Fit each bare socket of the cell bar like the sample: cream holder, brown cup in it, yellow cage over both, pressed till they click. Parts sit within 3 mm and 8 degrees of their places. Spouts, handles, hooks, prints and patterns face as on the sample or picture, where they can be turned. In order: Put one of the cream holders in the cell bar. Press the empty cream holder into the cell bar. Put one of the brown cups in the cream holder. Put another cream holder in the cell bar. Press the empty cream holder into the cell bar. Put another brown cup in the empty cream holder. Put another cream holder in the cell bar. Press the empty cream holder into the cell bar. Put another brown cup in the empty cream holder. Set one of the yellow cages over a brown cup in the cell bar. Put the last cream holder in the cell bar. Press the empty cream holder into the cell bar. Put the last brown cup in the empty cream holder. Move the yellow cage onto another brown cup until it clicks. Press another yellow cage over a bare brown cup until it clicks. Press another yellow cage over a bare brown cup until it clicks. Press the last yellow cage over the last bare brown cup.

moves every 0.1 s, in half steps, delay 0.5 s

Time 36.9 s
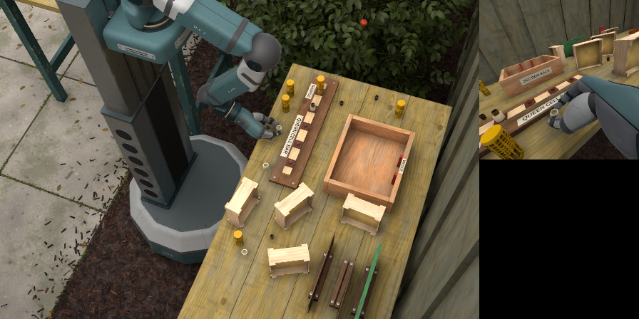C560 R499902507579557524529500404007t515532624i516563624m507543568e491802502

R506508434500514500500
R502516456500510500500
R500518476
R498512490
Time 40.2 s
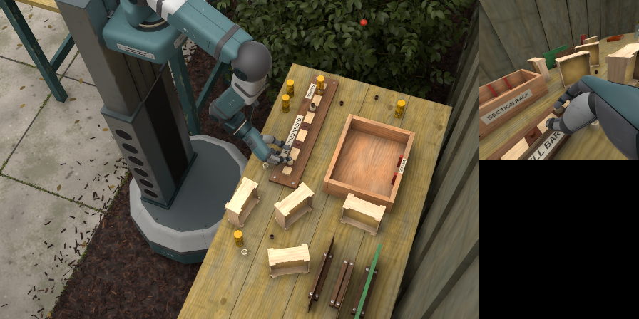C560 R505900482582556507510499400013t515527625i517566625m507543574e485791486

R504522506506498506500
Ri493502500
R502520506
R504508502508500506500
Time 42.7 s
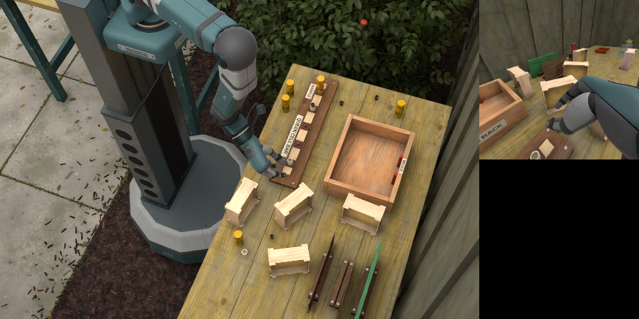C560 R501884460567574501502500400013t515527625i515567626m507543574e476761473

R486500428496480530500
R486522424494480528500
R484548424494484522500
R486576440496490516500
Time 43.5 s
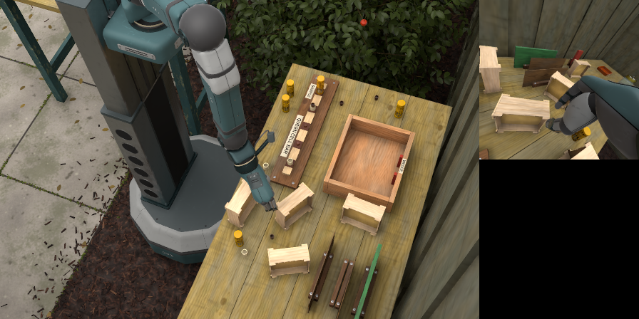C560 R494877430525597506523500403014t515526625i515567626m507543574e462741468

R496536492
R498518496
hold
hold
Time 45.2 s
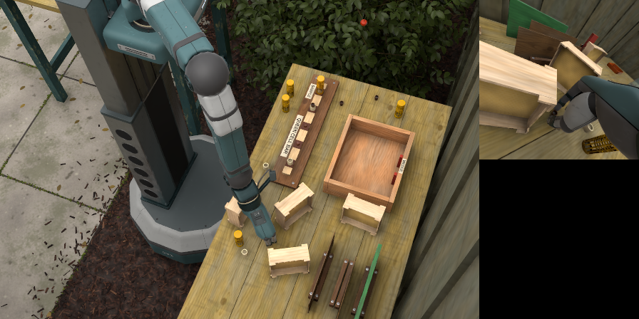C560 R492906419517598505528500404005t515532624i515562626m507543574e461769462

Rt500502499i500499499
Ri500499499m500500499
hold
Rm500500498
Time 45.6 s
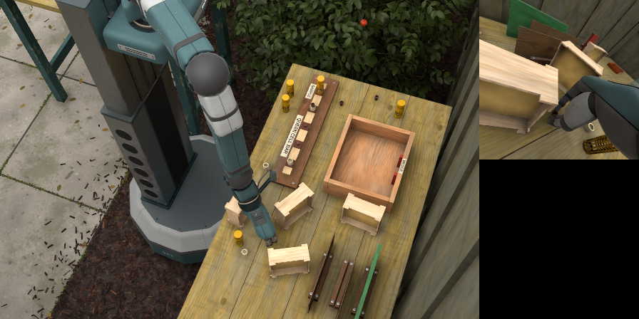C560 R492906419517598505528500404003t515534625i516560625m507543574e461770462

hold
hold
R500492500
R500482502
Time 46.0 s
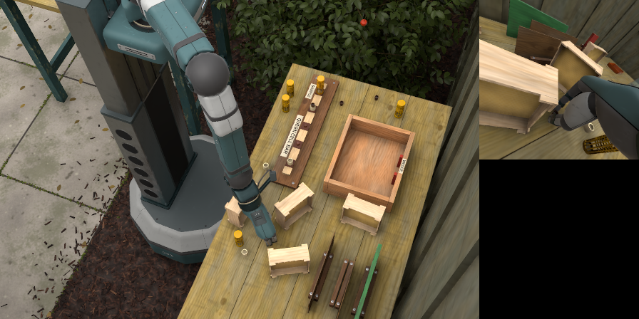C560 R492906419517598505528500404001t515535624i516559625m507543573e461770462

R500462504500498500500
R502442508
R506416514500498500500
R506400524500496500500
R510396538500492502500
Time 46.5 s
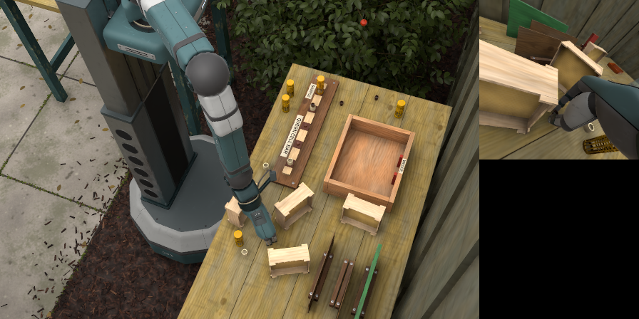C560 R492906419517598505528500404001t515535624i516559625m507543572e461769462

R516406554500486504500
R524438578498478506500
R530474598498472508500
R532506606496466510500
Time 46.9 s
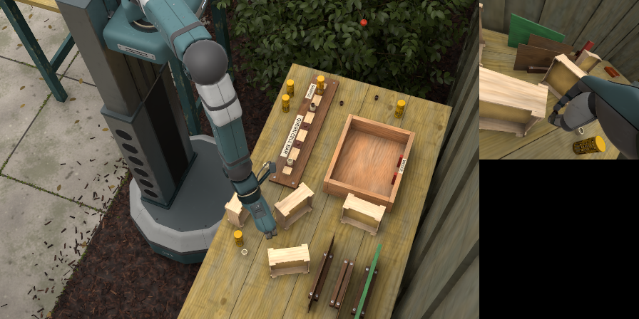C560 R493894421517598505529500404001t515535624i516559625m507543572e461757463

R532526604494464510500
R532538604494462510500
R532542604494462508500
R530542604496464506500
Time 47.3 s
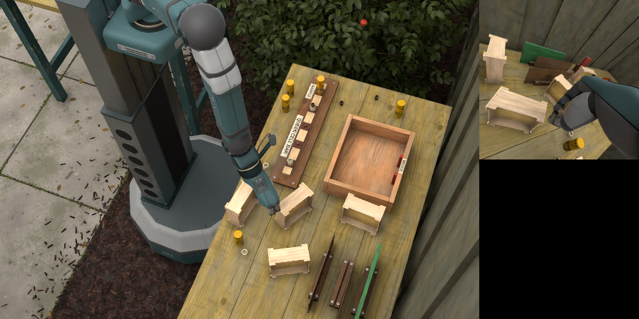C560 R495876429515599505536500407001t515535624i516559625m507543572e463738470

R528544598496468506500
R524546580498474504500
R518546560500482500500
R512536536500490500500
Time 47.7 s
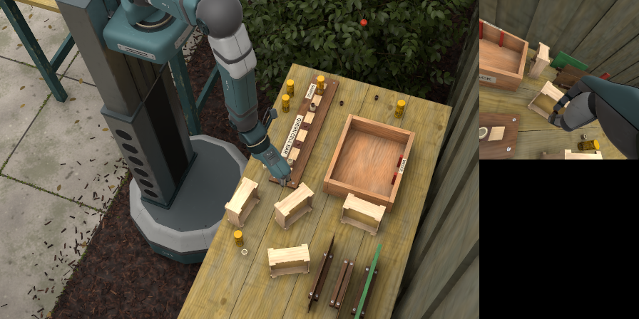C560 R501879453505600504561500421001t515535624i516559625m507543572e473739478

R506526520
R504514508
hold
hold
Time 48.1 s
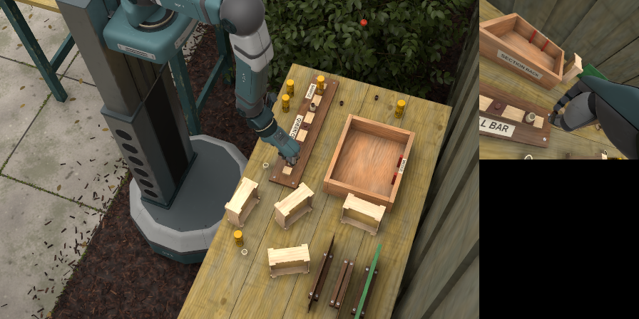C560 R506888472500600501578500437001t515535624i516559625m507543572e484747485

hold
R500504500t501502500i500497499
R502508500m500500499
R502508500
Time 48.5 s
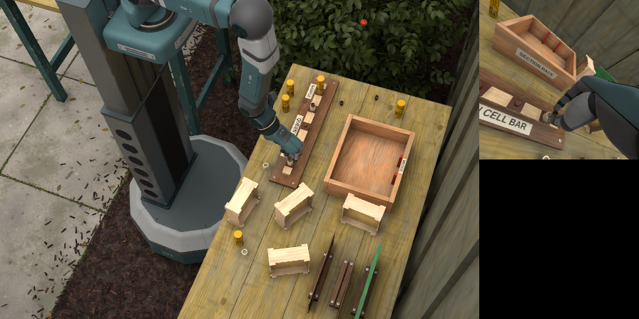C560 R508894477500600501581500441001t515535624i516559625m507543572e487754487

R500506502500502498500
R498504500506512494500t500503499
R498504498514524490500
R496502496516532486500
R494502494514530484500
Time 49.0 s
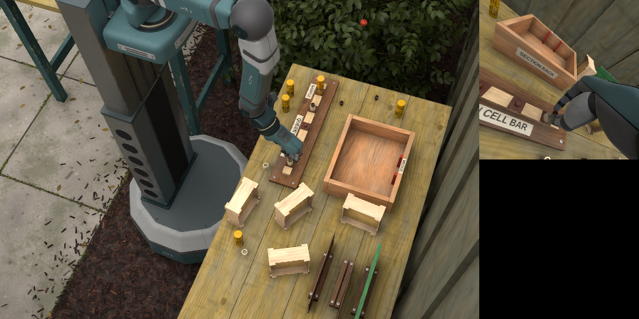C560 R508895477500600501581500441001t515535625i516559625m507543572e487754487

R496500496508520490500
R498500498504508496500
hold
hold
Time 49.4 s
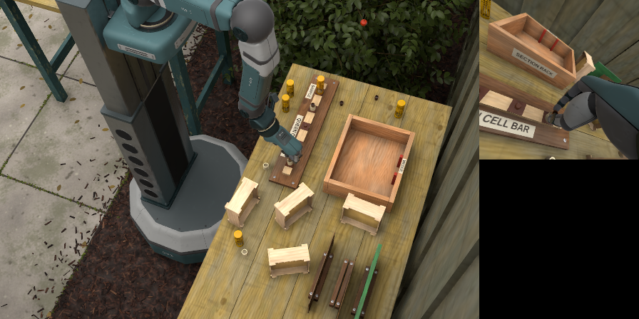C560 R508896478505600506575500434001t516535624i516559625m507543571e487756487

R498502500t500506498i501494498m500500499
Rt501511496i502489496m500500497
R498506500t501515495i502485495
R500510500m500500497
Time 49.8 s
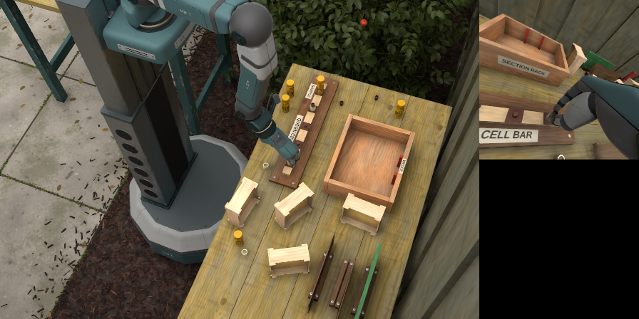C560 R508896477513598511565500424001t515535624i516559625m507543571e487757485

R498512500m500500497
R498510500m500500497
R498508500m500500497
Rm500500497
hold
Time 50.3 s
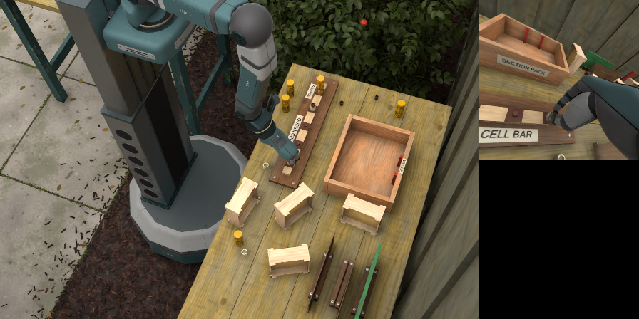C560 R508897477513598511565500424000t515537624i516558625m507543569e487758485

hold
R498504500t500507498i501493498
R500502500t499500500i500499500m500500501
R500500500t500498500i500502500
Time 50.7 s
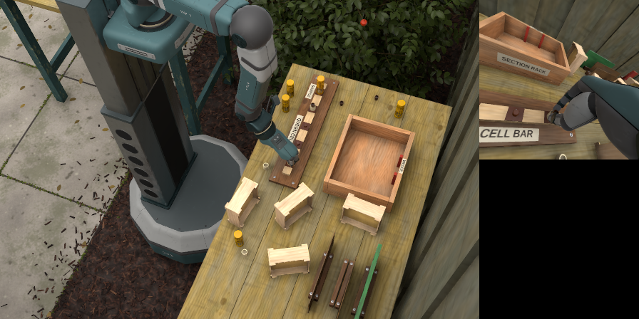C560 R508898477514598511565499424000t516537624i516558625m507544565e487759485

R500496500t500496500i499504500
R500486500
R500478500i500502500
R492480500500502500500t500498500i500501500m500500502
R484486498i500501500m500500504
R480494496500504500500t500498500
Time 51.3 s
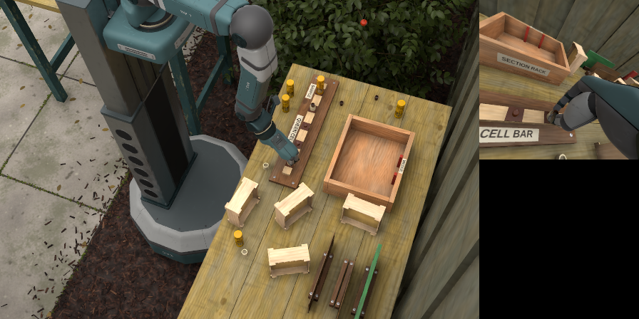C560 R508898477513598511565500424001t515535624i516559625m507544564e487759485

R482500498
R488502500500502500500m499498504
hold
Rm499499504
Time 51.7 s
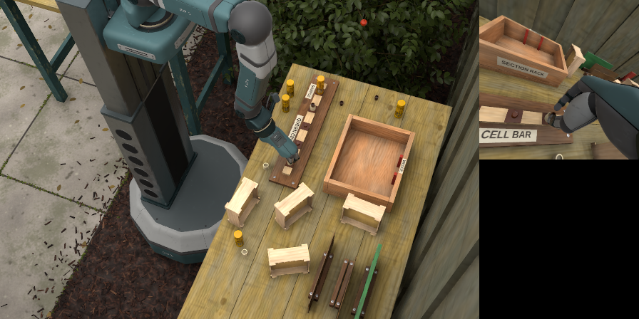C560 R507894477513598511564500423006t515532624i516562625m507544565e486755485

hold
R502500498
R508504500m500501501
R514508502500498500500m500501501
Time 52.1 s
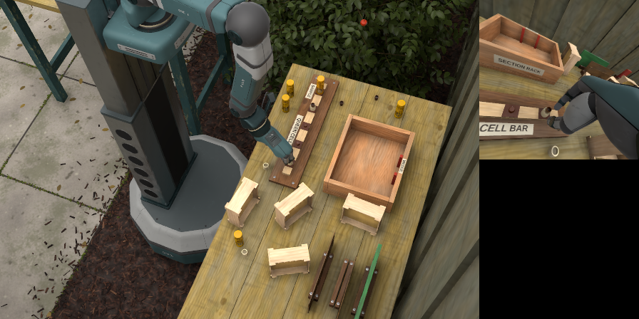C560 R504894477514598511563500422008t515531624i515563625m507543569e485755484

R518514502500496500500m500501501
R518516502500496500500m500501501
R512512502t500503500i500495499
Rt500502500i500498500
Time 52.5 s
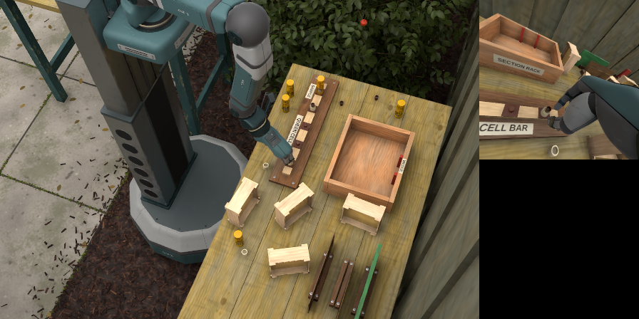C560 R504894476514598511562500422007t515531624i515563625m506542573e485755484

R500502500t500504499i500495499
Rt500509498i501492498m500500497
Rt501513496i502487495
Rt501510497i502489496m500500497
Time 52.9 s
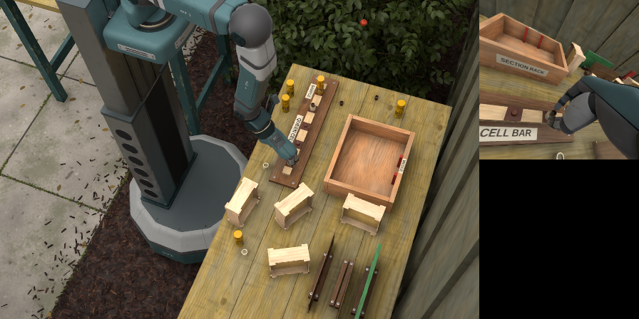C560 R507897477513598511564500423008t515531624i515563625m506543574e486758485

Rt501510497m500500497
Rm500500497
R502500500t501511497i502490497m500500497
Rm500500497
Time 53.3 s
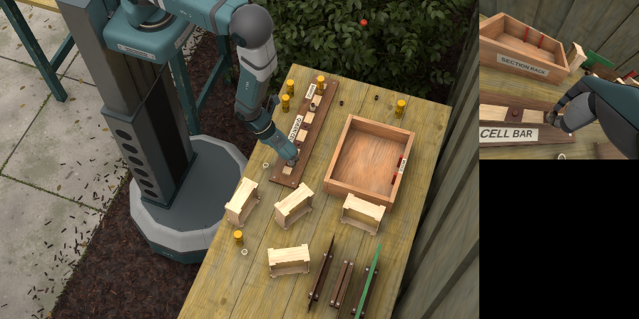C560 R507897477514598511564500423001t515535623i516558625m506543572e487758485

R504504500t501512496i501489496m500500497
R502506500i501487495m500500497
R500508500t502512496m500500497
R498510502t502513496
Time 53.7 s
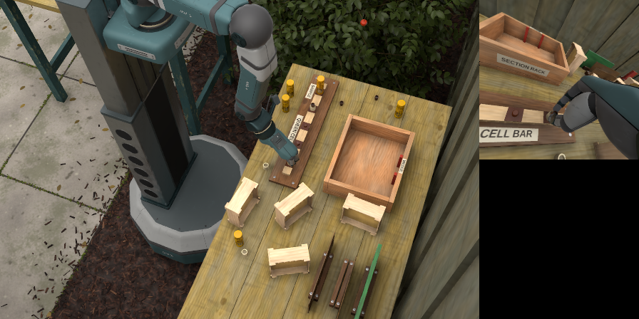C560 R507897477514598511564500423000t515536623i516557624m506544569e487758485

hold
Rt502512496m500501498
R498508500
hold
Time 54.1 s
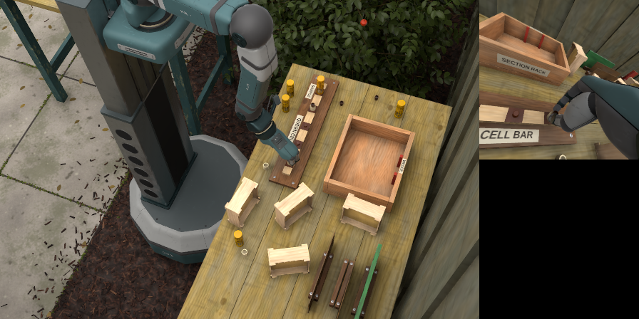C560 R508898477514598511564500423000t515536623i516557625m506544566e487759485

Rt501509497i501490497
Rt500503499i500497499
R500504500t500499500i500501500m500500501
R500500500t500497500i500502500
R500494500500498502500t500498500i500502500
R500486500
R498478500500500500500
R490480500500502500500t500499500i500501500m500500502
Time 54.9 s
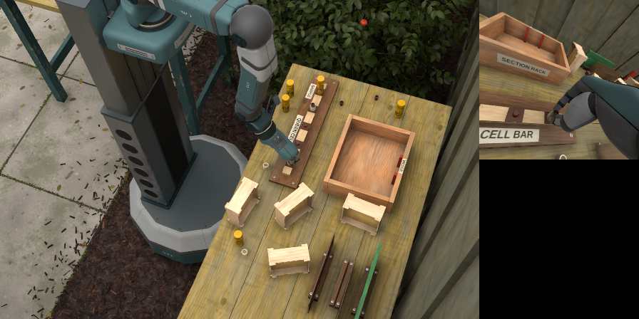C560 R508898477514598511564500423000t515536623i516558625m506545562e487759485

R484486498500504500500t500498501i500502501
R480496498500504500500t500497501m500499507
R480500498500504500500i499502500m500499504
R488502498
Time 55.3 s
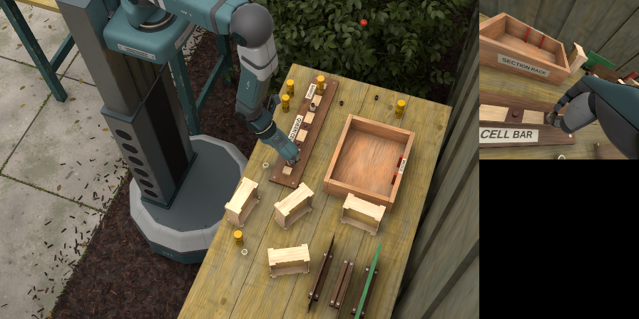C560 R508896477513599511565500424004t515534623i516560625m506545563e487757485

Rt500499500m500500502
Ri500501500
Rm500500502
R500500500500502500500t500493500i500507500m500500502
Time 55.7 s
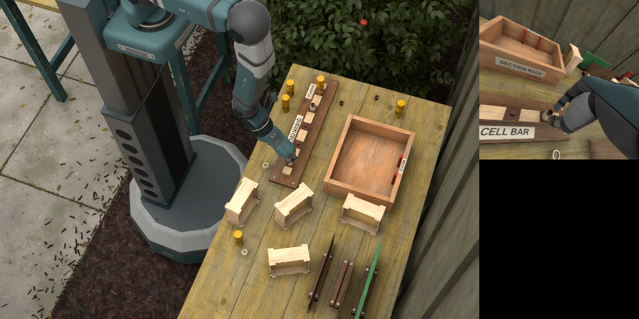C560 R505893477513599511563500423006t515532624i516562626m506544566e485755485

R500496496502506498500t500492500i500508500m500500502
R500492490504510496500m500500502
R500490486506516492500m500500502
R498488482506520488500
R498488482508526484500
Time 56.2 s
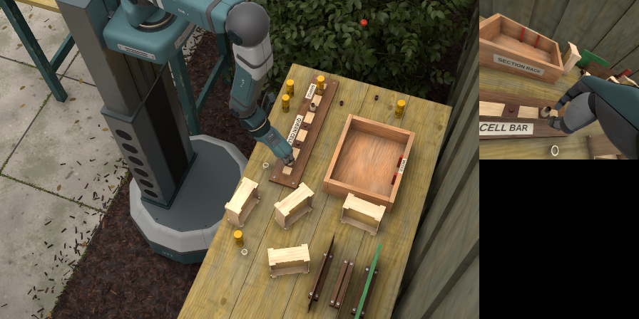C560 R504894477513599511563500422008t515531624i515563625m507544570e485755484

R498490482510528482500
R496492484510530480500
R492496488510530478500
R482504496508528476500
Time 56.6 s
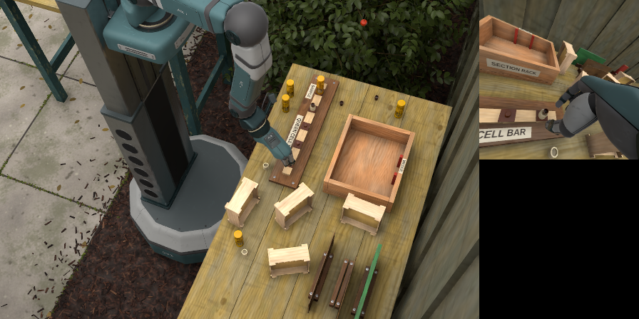C560 R504892475517598513557500418019t515523624i515571625m507544573e484754483

R470514506506528474500
R450526522506528474500
R436536534506526472500
R440534532504526472500
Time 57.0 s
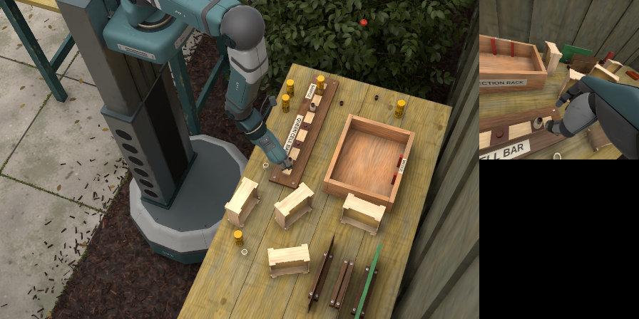C560 R504890471533593514540500408019t515523624i515571625m507544574e482755480

R452528520502524470500
R462526512500522470500
R466524508500522470500
R468524504500520474500
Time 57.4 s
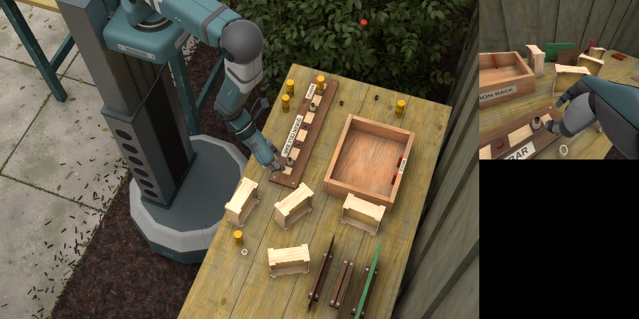C560 R498892473552585511520500402019t515523624i515571625m507544574e481765477

R470522502498516478500
R474518502498512484500
R480514502500508490500
R490508502500504496500
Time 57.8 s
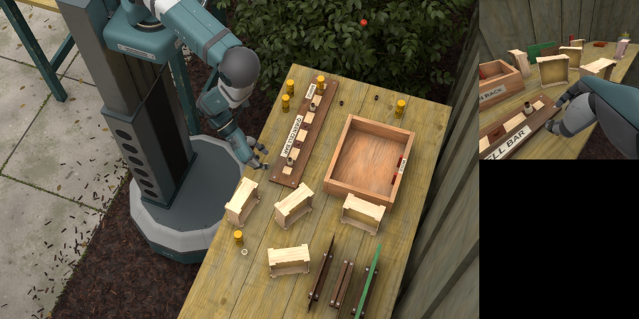C560 R488898477570572501502500400020t515523624i515571625m507544574e478785475

hold
hold
hold
hold
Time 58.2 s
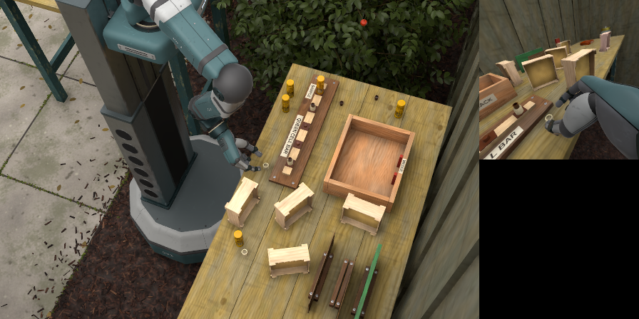C560 R483902478580559492490500400020t515523624i515571625m507544574e473799475

R510508498500498500500
R520514496500496500500t500505500i500496500
R524516496500494500500
R524514496
R518512498500496500500t500503500i500496500
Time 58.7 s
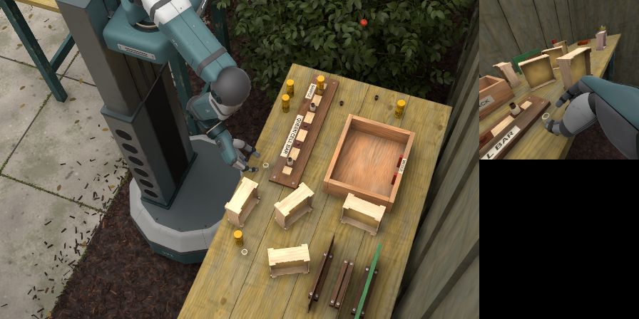C560 R481903478581558491489500401020t515523624i515571625m507544574e472801475

R514508498t500501500i500499500
R508506500500498500500t500503499i500497499m500500498
R506502500t500501500i500499500m500500501
Rt500502500i500497500m500500499
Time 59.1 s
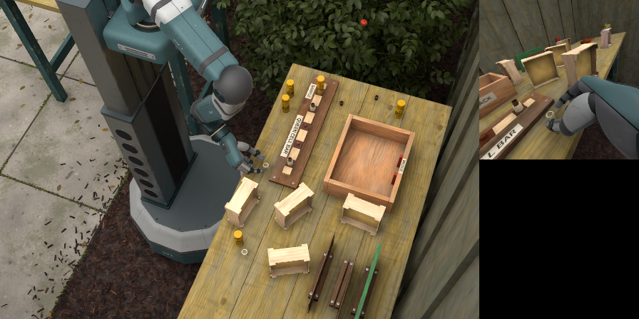C560 R485906477581558493492500400014t515527624i516568625m507544574e473801477

R500500500i500498500m500500498
Rt500503500i500497500m500500501
Rt500503500i500497500
Rt500503500
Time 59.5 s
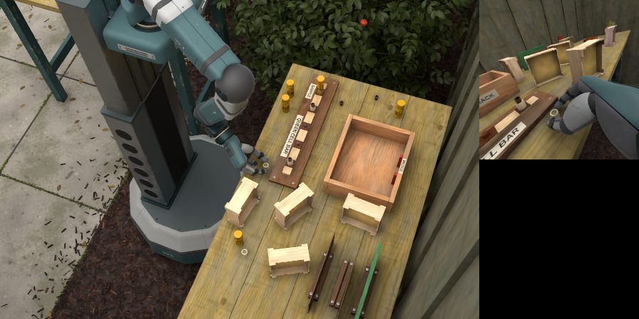C560 R488907477582557495493500400010t515529624i516565625m507544573e474802478

Rt500501500
Rt500502499i500498499m500500499
Rm500500497
Rt500504499i500497499
Rm500500497
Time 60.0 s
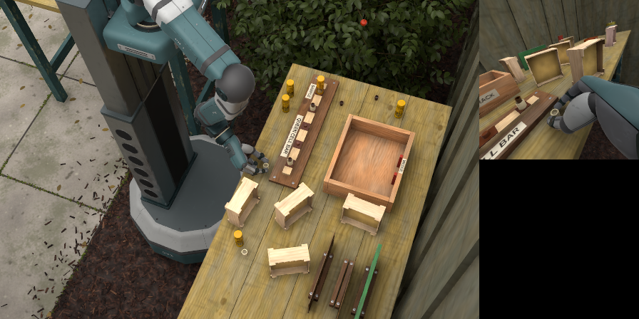C560 R488907477582557495493500400007t515532624i516563625m507543573e474802478

Rm500500497
Rt500503500
Rm500500498
hold
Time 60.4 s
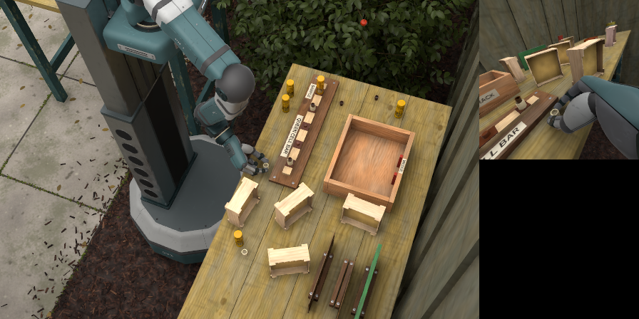C560 R488907477582557495493500400006t515532624i516562625m507543574e474802478

R502494500
R504484502500498500500
R510468504500496500500
R518454508500494500500
R536444516500488500500
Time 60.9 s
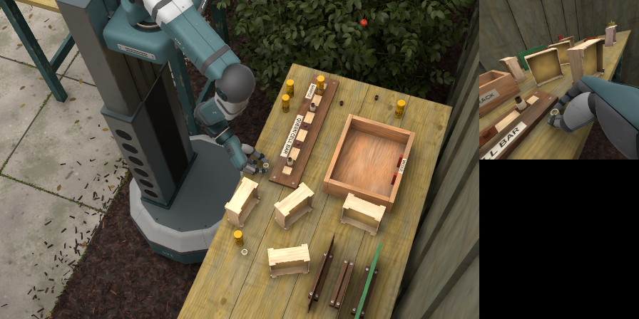C560 R488907477582557495493500400005t515533624i515562625m507544569e474802478

R554442526500482500500
R568452540500478500500
R574468550500474498500
R570486564500472498500
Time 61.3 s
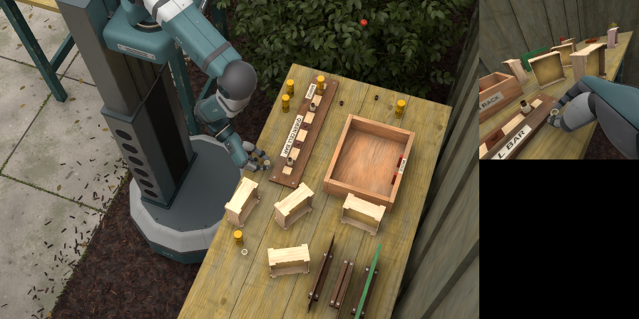C560 R489903478582557496495500400005t515533624i515562625m507544569e476799478

R562498574500472500500
R554506578500472500500
R550510576500474500500
R542520562500478500500
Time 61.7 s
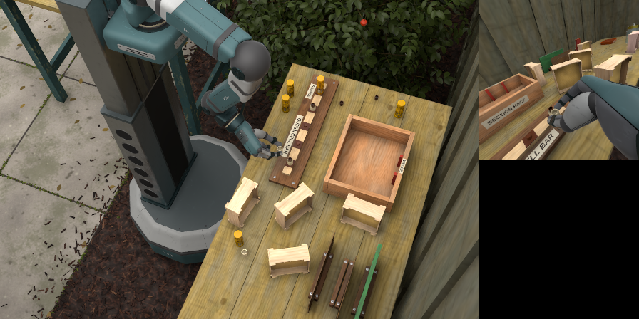C560 R501892484581558507509500400005t515533624i515562625m507544569e484786483

R532526546500484500500
R520526528500490500500
R510520514
R504512506
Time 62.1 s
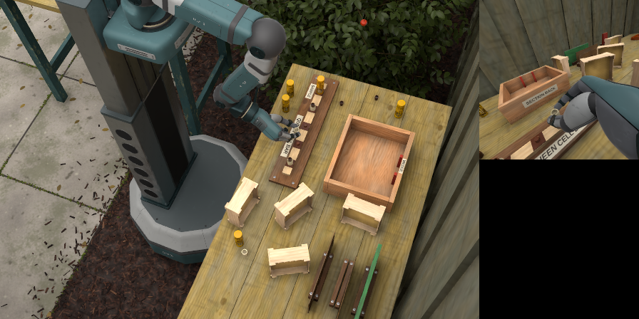C560 R514892500578557523529500404005t515533624i515562625m507544569e494783497

hold
R500500500500500500500
hold
hold
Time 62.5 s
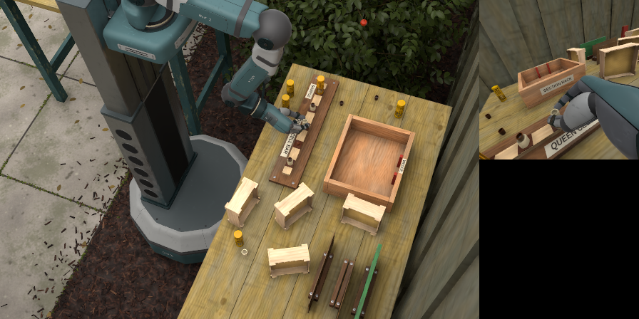C560 R519897509576558531538500408005t515533624i515562625m507544569e498787507

R500502500
R500506500
R500508500
R500506500
Rt500501500i500499500
Rt500499500i500501500
Rt500497500i500503500
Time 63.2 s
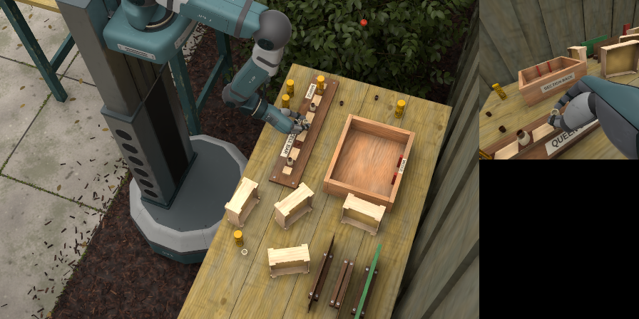C560 R520898509576557532539500408005t515533624i515562625m507544569e498788507

Rt500496500i500504500
hold
Rt500497500i500501500m500500502
Rt500498500m500499503
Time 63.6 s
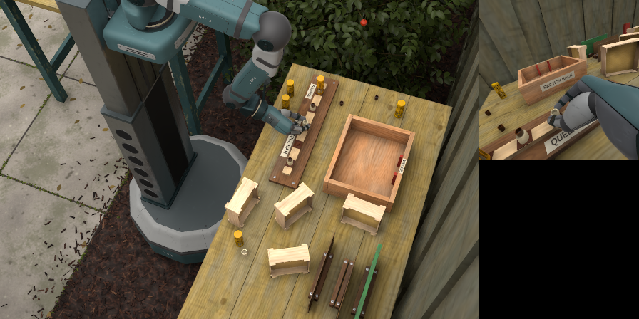C560 R520899509576557532539500408006t515533624i515562625m507544569e498789507

Ri500501500m500499503
R500492500m499500502
R500482500m499500502
R498476502
